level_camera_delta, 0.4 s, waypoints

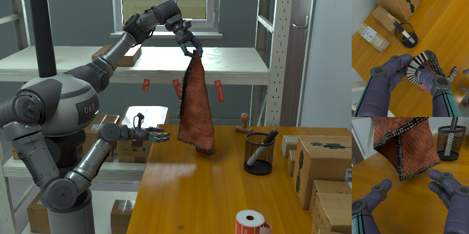R -40 488 1092, 93 14 34, 34 0 -94, 40, tips 0 -26 96, 8 25 97, -8 25 97. L 65 255 1142, 55 72 -43, -81 34 -49, 0, tips 0 4 97, 8 -4 98, -8 -3 99. Camera 589, 0 37 93, 100 0 0

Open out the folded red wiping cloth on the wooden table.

R500500500500500500499t500500500i500500500m500500500 L500500500500500500501t500483491i500512494m500514493
